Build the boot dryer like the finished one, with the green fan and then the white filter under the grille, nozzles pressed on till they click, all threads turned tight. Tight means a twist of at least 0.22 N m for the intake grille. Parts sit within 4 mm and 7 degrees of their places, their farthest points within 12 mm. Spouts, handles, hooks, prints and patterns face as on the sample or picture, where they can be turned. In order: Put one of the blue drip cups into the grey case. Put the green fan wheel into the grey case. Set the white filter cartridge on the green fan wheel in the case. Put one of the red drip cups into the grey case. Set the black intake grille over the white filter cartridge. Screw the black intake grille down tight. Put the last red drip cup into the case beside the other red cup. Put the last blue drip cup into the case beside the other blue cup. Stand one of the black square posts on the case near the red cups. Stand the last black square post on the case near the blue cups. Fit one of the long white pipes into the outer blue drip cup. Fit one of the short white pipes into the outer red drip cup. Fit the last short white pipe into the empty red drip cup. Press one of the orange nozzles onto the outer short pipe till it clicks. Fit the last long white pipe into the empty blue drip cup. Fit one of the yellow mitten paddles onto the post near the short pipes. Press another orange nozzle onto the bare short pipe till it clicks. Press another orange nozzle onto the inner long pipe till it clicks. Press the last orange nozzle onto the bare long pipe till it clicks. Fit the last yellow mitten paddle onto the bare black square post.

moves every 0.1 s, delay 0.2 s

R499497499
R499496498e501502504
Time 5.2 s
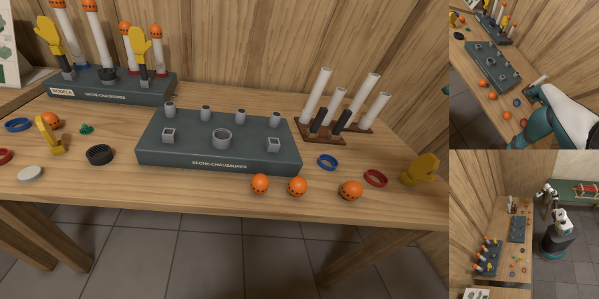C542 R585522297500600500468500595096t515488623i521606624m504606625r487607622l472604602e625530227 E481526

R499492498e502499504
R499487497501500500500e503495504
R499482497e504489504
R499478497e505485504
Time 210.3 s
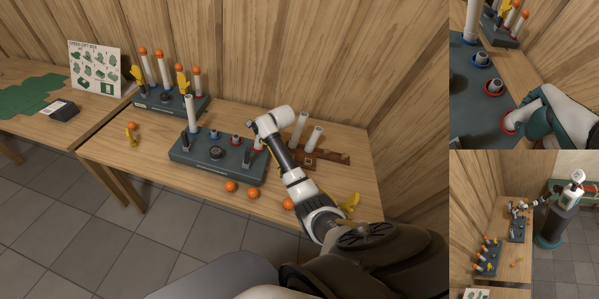C548 R538650399500600503482497598026t515525624i521565626m504567624r488560622l472562609e559621298 E475548

hold
R500504498t501513497i500492498m501496499
R500501498t500499500i500499500m501500500
R500499499t500498500i500502500m500502500r500502500l500502500
R499495499t500496500i500504500m500504500r500505500l500505500
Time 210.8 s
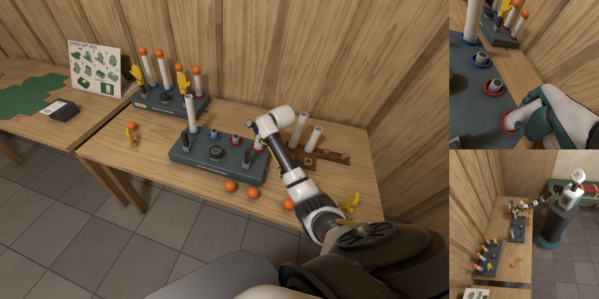C549 R538649398500600503482497598027t515524624i521566626m504568625r488560622l472562609e559621298 E475548

R499484498t500491500i500512500m500511500r500511500l501513500
R499469498t500489499i500514499m500511500r500517500l500515500
R499453499t500493500i500509499m500507500r500515500l500513500
R500446499t500498500l500508500
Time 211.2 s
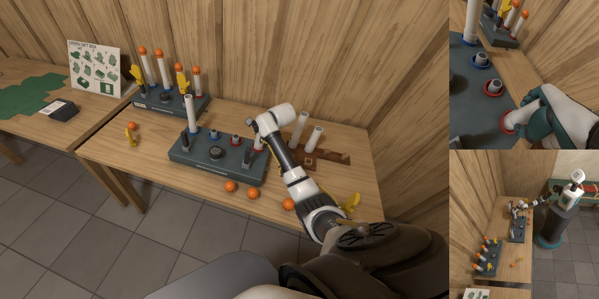C549 R538645398500600502482498598046t515516624i521577626m504577625r488571622l473574610e560620298 E475548

R501453499500501500500
R504465499500502500500i500499500
R518475501500505500500t500501500
R535476503500509500500
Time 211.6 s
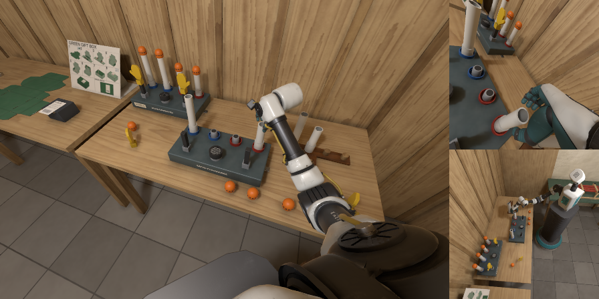C549 R538628398500600502483498599051t515514624i521580625m504579625r488580622l473582610e562616303 E475548

R550479505500512500500
R556482506500511500500
R559487506500509500500
R559489506500507500500
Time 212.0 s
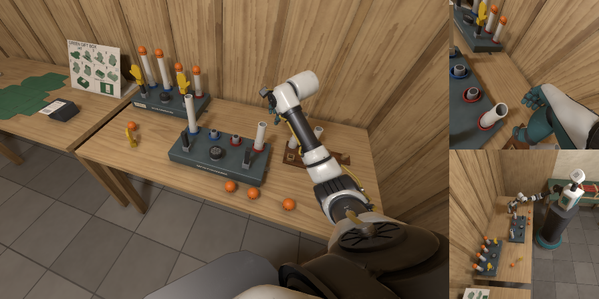C549 R554621400500600502496498600050t515514624i521579625m504579625r488580622l473582609e575608304 E475548

R559494506
R558497507
R558504506501498500500
R557510506501496500500
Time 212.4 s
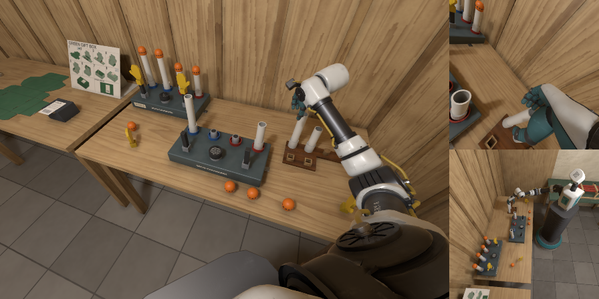C549 R577619403500600502502498600050t515514624i521579625m504579625r488580622l473582609e590596302 E475548

R553519505500493500500
R547526505500491500500
R534532504501490499500
R521533502501491499500
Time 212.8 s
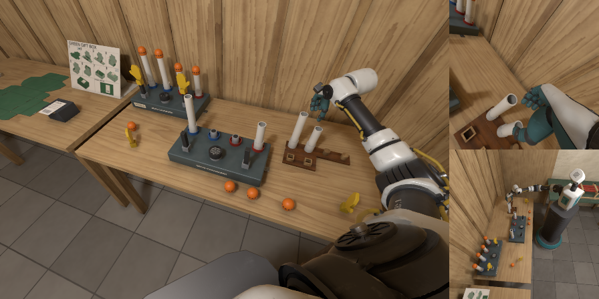C549 R597626406499600502494498600050t515514624i521579625m504579625r488580622l473582609e596589301 E475548

R509527500500493499500
R503518499500495500500
R500510499500497500500
R499505498
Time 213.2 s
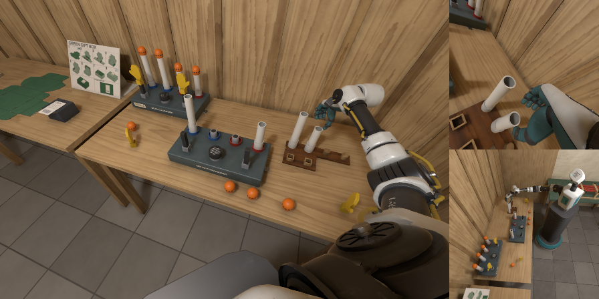C549 R603637406499600502484498599050t515514624i521579625m504579625r488580622l473582609e593591303 E475548

R499501498
hold
hold
hold
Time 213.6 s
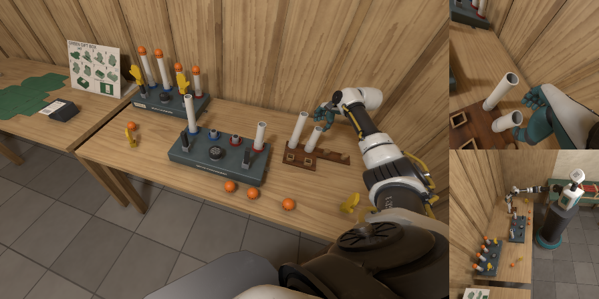C549 R603639406499600502483498598050t515514624i521579625m504579625r488580622l473582609e592592303 E475548

R498510498
R497522498
R496536498500499500500
R497540499
R498539499
R499534498
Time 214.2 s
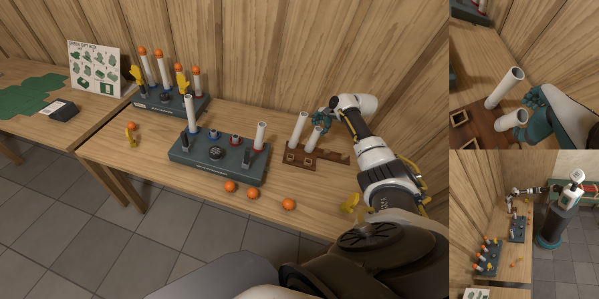C549 R603648406499600502482498598050t515514624i521579625m504579625r488580622l473582609e587596305 E475548

R499525498
R499517498
R499508498
hold
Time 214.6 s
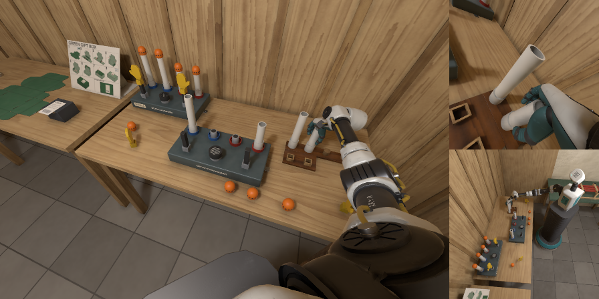C549 R603661406499600502482498598050t515514624i521579625m504579625r488580622l473582609e581598308 E475548

hold
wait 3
R498497497
hold
R498497497
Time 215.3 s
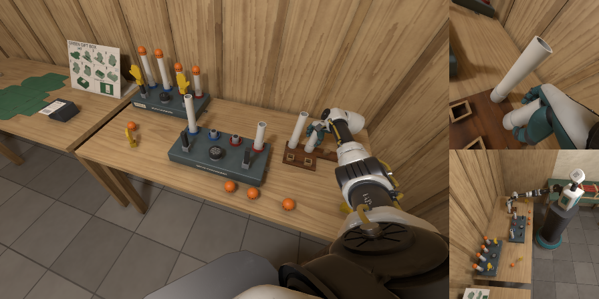C549 R603663407499600502482498598050t515514624i521579625m504579625r488580622l473582609e580598309 E475548

hold
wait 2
Rt500505500i500495500m500496500r500495500l500496500
hold
Rt500505500i500495500m500496500r500495500
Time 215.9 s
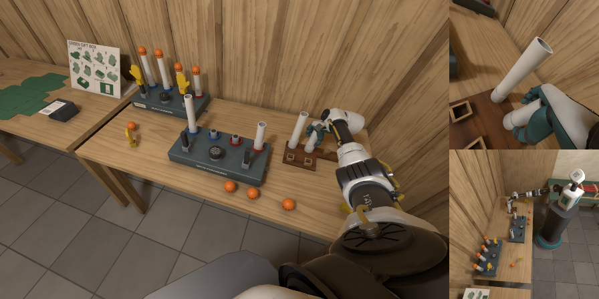C549 R603663406499600502482498598050t515514624i521579625m504579625r488580622l473582609e580598308 E475548

Rt500504500i500496500m500496500r500495500l500496500
Rt500504500i500496500m500496500r500494500
Ri500496500m500496500r500494500l500496500
Rt500504500i500496500m500496500r500494500l500496500
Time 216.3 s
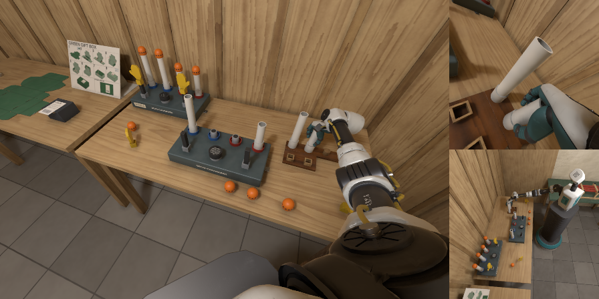C549 R603663406499600502482498598038t515520624i521573625m504574625r488573622l473577609e580598308 E475548

Rt500504500i500496500m500496500r500494500l500496500
Rt500504500i500496500m500496500r500494500l500496500
Rt500499500i500501500m500496500r500494500l500495500
Rt500505499i500498500m500499500r499500500l500495500
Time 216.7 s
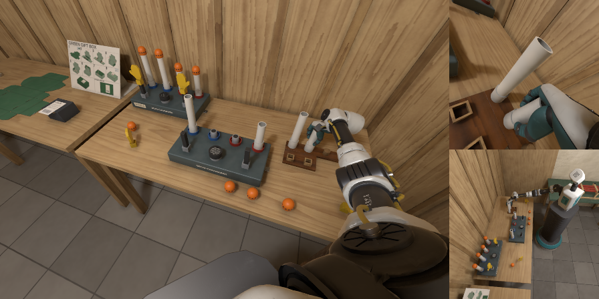C549 R603663406499600502482498598030t515523624i521568625m504569625r488565622l472572609e580598308 E475548

Rt501516496i500494498m500498499
Rt502524493i500489497m500496498
Rt502521494m500495498r500501500
R499490497t501520494i499487497m500492498r500499500l500499500
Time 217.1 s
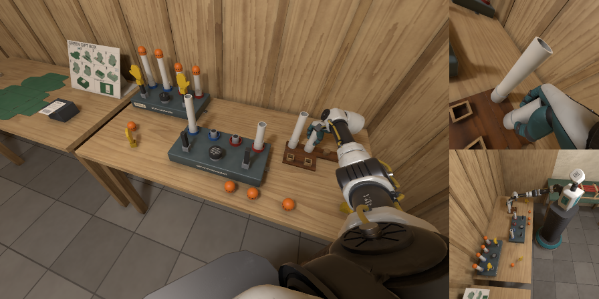C549 R603663406499600502482498598027t515526624i521568625m504569625r487564622l472567610e580598308 E475548

R499477497t501520494
R499460497501499500500t502521494l500499500
R498446496501496500500i499487496m501491497
R496438493500492500500t502523493i499486496
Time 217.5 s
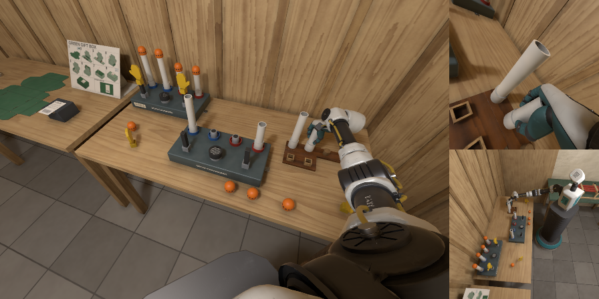C549 R603658406500600502482498598026t515527624i521568625m504569626r487563622l472566610e585598305 E475548

R492436490500489500500
R486437488500488500500
R480440487500488500500
R474441487500488500500
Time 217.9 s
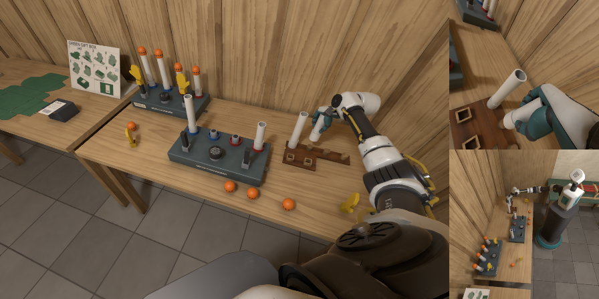C549 R601637404500600503472497596026t515527624i521568625m504569625r487563622l472565610e597588300 E475548

R467445487500488500500
R461449487500489501500
R456455488499491501500
R450461490499492501500
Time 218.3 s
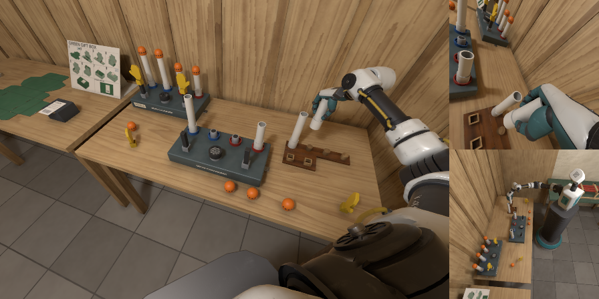C549 R591616400500600503457498590026t515527624i521568625m504569625r487563622l472565610e604575297 E475548

R445468492500493500500
R441476495500494500500
R439482498500496500500
R438489501500497501500
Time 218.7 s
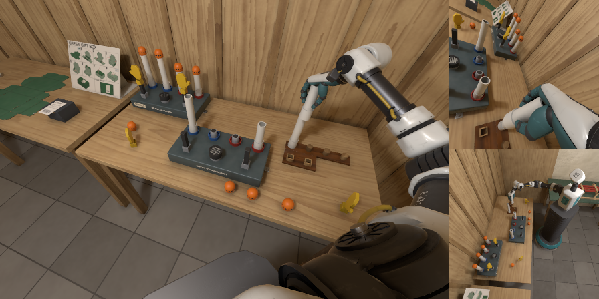C549 R572602396499600502448498585026t515527624i521568625m504569625r487563622l472565610e600580302 E475548

R437496503500498500500
R438503504500499500500
R439510506
R442517508500502500500
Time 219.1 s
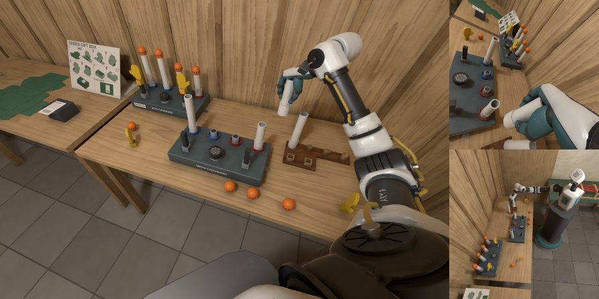C549 R549599397499600502445498584026t515527624i521568625m504569625r487563622l472565610e578595312 E475548

R445525510500503500500
R448532511500504500500
R454538511500504500500
R462543510501505499500
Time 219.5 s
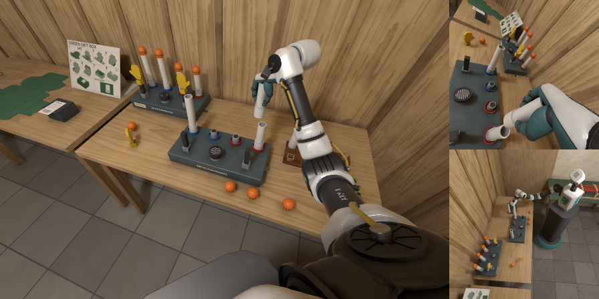C549 R528607401499600502447498585026t515527624i521568625m504569625r487563622l472565610e553605316 E475548

R471547509501506499500
R479546507501506500500
R488540505500505500500
R494529503
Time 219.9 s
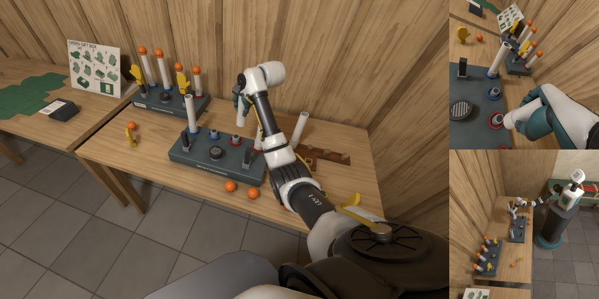C549 R515624405499600502453498588026t515527624i521568625m504569625r487563622l472565610e539611312 E475548

R497518501501502500500
R499510499
R499505499501501500500
hold
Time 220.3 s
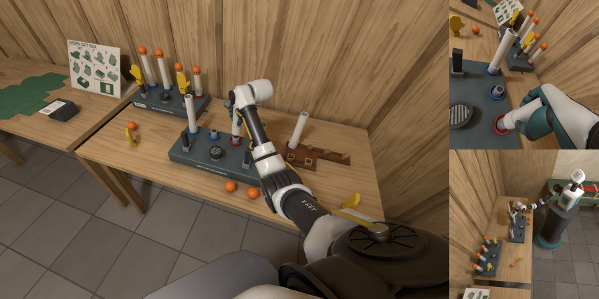C549 R512635406499600502457498590026t515527624i521568625m504569625r487563622l472565610e537614310 E475548

R499499499
hold
hold
hold
Rm500490496
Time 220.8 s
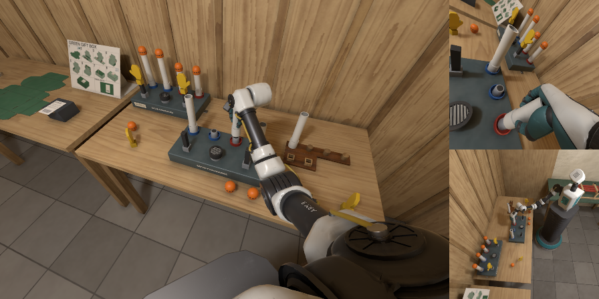C549 R512637407499600502457498590026t515527624i521568625m504569625r487563622l472565610e537614310 E475548

R500498499
hold
R500498499
R500498499
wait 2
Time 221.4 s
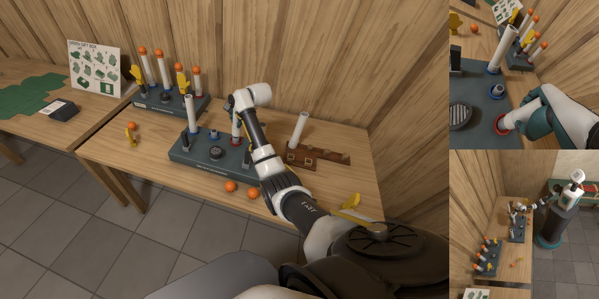C549 R512637407499600502457498590026t515527624i521568625m504569625r487563622l472565610e537614310 E475548

R499502497
R499506497
R499509496
R500508498
R499507498
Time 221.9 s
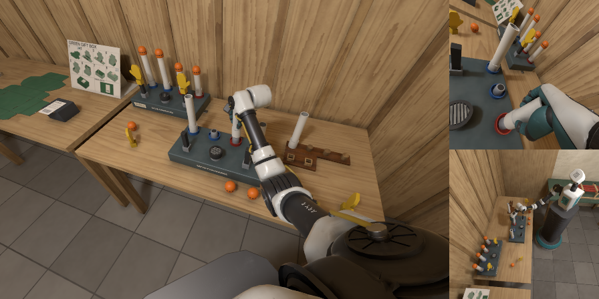C549 R512639406499600502457498590026t515527624i521568625m504569625r487563622l472565610e537615309 E475548

R499505499
hold
R500501498
hold
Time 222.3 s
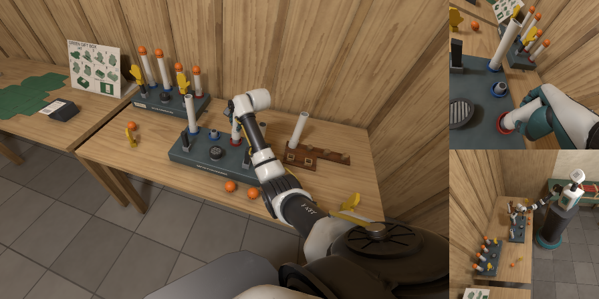C549 R512641406499600503457497590026t515527624i521568625m504569625r487563622l472565610e537615309 E475548

hold
R500507499
R500514499
R500519498
R501522497
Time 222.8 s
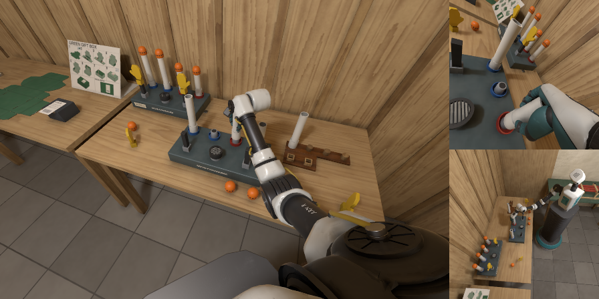C549 R512642407499600503457497590026t515527624i521567625m504568625r487563622l472565610e537616309 E475548

R501524498
R501524498
R500519498
hold
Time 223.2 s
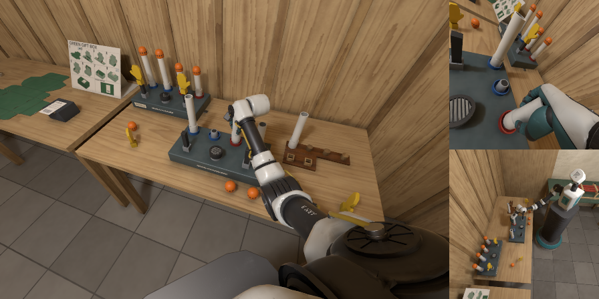C548 R512648407499600503457497590026t515527624i521567625m504568625r487563622l472565610e537617308 E475548

hold
R500505498t501517495i500490497m500493498
R500501498t500506499i500496499m500498499
R500499498t500499500i500501500m500501500r500501500l500501500
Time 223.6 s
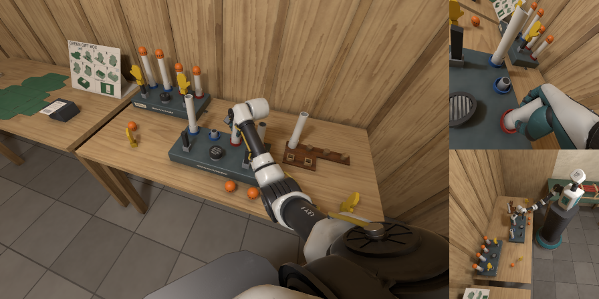C548 R512650407499600504457496590026t515527624i521567625m504568625r487563622l472565610e537617308 E475548

R500495498t500497500i500503500m500503500r500504500l500504500
R500484498t500495500i500505500m500505500r500506500l500506500
R500470498t500484500i500515500m500515500r500519500l499518500
R500454499t500487500i500513500m501512500l500516500
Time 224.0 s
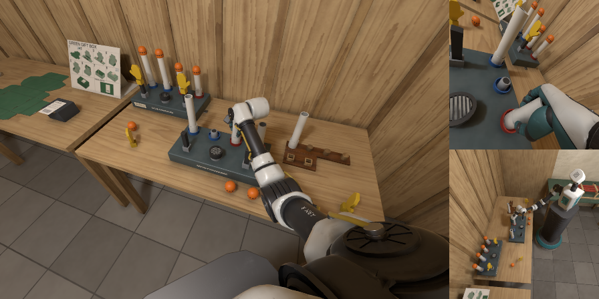C549 R512649406499600502457498590031t515524624i521570625m503571625r487565622l472568610e537617307 E475548

R500447498i500508500m501507500l501512499
R499450497499499500500t500498500
R499462494499497500500
R499474482499492500500
